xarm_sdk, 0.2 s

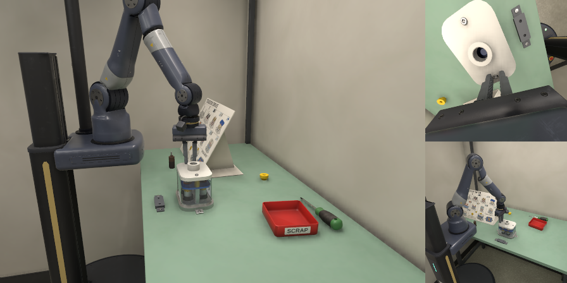R 327 -238 942, 0 0 -100, -99 17 0, 17. Base. Camera 174 -1201 1276, 23 94 -27, 97 -23 0
arm.set_servo_cartesian([327.4, -237.9, 942.2, -179.8, 0.1, -99.6])
arm.set_gripper_position(130)
base.move(0.0, 0.0, 0.0)

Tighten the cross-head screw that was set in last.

arm.set_servo_cartesian([327.6, -238.1, 942.7, -179.8, 0.1, -72.2])
base.move(0.0, 0.1, 0.0)
